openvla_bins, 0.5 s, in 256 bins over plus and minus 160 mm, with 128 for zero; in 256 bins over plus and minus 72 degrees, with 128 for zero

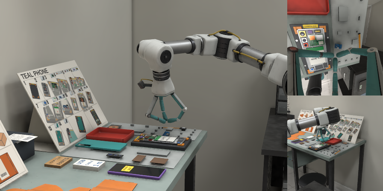R 86 117 1653, 11 89 44, 77 -36 53, 8, tips 0 -10 166, 9 5 166, -9 6 166. Base. Camera 476, 0 -98 -19

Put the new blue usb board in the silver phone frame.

130 128 138 131 112 116 15 128 128 128 128 128 128 128 127 128 128 128 128
